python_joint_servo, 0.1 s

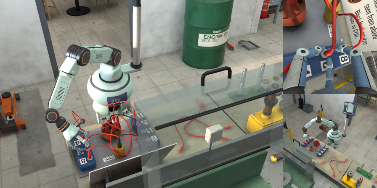R joints 48 50 81 52 66 -44, 472 -313 98, 40 53 -75, 80 -60 0, 37, tips 0 -24 147, 20 12 147, -29 14 148. Torso joints 282. Base. Camera 1617 -423 1280, -74 29 -60, 38 92 -3
arm.servo_j([0.842, 0.876, 1.414, 0.905, 1.152, -0.760])
arm.gripper.move(0.037)
arm.move_thumb(0.000, -0.024, 0.147)
arm.move_index(0.020, 0.012, 0.147)
arm.move_middle(-0.029, 0.014, 0.148)
torso.move(0.282)
base.move(0.000, 0.000, 0.000)

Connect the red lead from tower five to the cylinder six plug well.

arm.servo_j([0.795, 0.796, 1.487, 0.806, 0.999, -0.621])
arm.gripper.move(0.032)
arm.move_index(0.020, 0.012, 0.146)
arm.move_middle(-0.022, 0.012, 0.147)
